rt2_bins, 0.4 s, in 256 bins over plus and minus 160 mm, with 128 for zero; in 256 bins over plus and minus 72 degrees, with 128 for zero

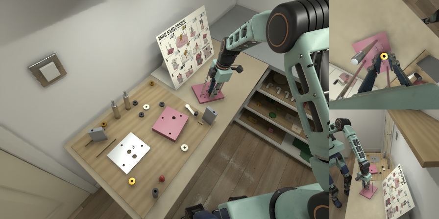R 609 -33 48, 0 -1 -100, -100 -3 0, 24. Base. Camera 84 347 743, 54 -14 -83, -18 -98 4

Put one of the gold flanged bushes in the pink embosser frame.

0 127 125 127 128 128 128 255 128 128 128
